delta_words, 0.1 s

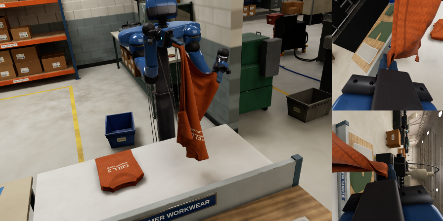R 44 349 1455, 74 32 -60, 24 -95 -21, 7. L 265 617 1585, -29 54 -79, -60 54 59, 7. Base. Camera 2022, -4 45 89, 100 8 0

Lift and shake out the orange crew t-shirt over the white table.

R left 5 down 7 near 3 cw 4 close 7 L right 21 up 21 away 2 tipnear 1 ccw 2 tipright 6 close 7 B500500500
